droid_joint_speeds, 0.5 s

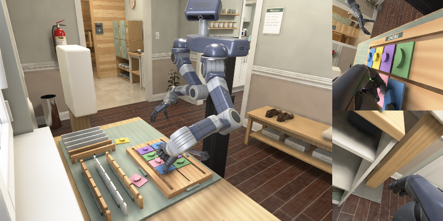R joints 84 -50 -3 122 36 -70 -94, 211 -240 786, 0 0 -100, 100 0 0, 96, tips 15 -12 123, 21 106 124, 4 106 125, -13 107 122, -28 104 102. L joints 73 56 -56 55 85 -110 -142, 420 456 908, 37 -16 -91, 39 92 0, 9, tips 18 -29 106, 18 -62 108, 7 -44 68, -10 -41 60, -21 -40 55. Torso joints 623. Base. Camera 656 1145 1448, -31 -87 -37, -94 33 1

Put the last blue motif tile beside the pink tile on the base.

[0.00, 0.00, 0.00, 0.00, 0.00, 0.00, 0.00, 0.00, 0.000, 0.000, 0.000, 0.000, 0.000, 0.000, 0.000, 0.000, 0.000, 0.000, 0.000, 0.000, 0.000, 0.000, 0.000, 0.04, 0.03, -0.15, 0.00, 0.10, 0.08, -0.01, 0.94, 0.000, 0.000, 0.000, 0.000, 0.000, 0.000, 0.000, 0.000, 0.000, 0.000, 0.000, 0.000, 0.000, 0.000, 0.000, 0.000, 0.000, 0.000, 0.000]
